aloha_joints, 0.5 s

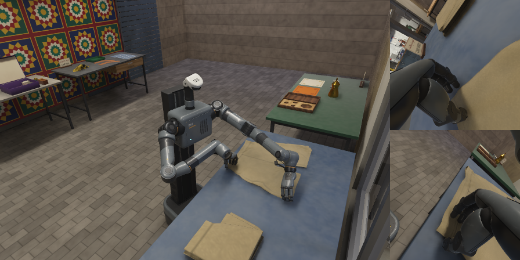R joints 45 43 -55 130 79 -66 -23, 361 60 23, -1 6 -100, -27 96 6, 41, tips 17 18 124, 26 76 125, 6 76 125, -15 77 121. L joints 69 21 -39 40 79 -58 -60, 783 85 20, 26 3 -96, -31 95 -6, 42, tips 17 -18 124, 26 -76 125, 6 -76 124, -15 -76 121. Torso joints 547. Base. Camera 1268 -963 1071, -67 55 -49, 65 76 -5
[1.206, 0.371, -0.688, 0.697, 1.380, -1.015, -1.048, 0.43, 0.017, -0.018, 0.124, 0.026, -0.076, 0.125, 0.006, -0.076, 0.124, -0.015, -0.076, 0.121, 0.782, 0.755, -0.967, 2.267, 1.381, -1.159, -0.400, 0.43, 0.017, 0.018, 0.124, 0.026, 0.076, 0.125, 0.006, 0.076, 0.125, -0.015, 0.077, 0.121, 0.547, 0.000, 0.000, 0.000]

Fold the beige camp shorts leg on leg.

[1.218, 0.348, -0.684, 0.641, 1.391, -1.005, -1.084, 0.43, 0.017, -0.019, 0.124, 0.026, -0.074, 0.125, 0.006, -0.075, 0.124, -0.015, -0.075, 0.121, 0.775, 0.749, -0.979, 2.255, 1.371, -1.151, -0.411, 0.42, 0.017, 0.019, 0.124, 0.026, 0.074, 0.125, 0.006, 0.074, 0.124, -0.015, 0.075, 0.121, 0.547, 0.000, 0.000, 0.000]
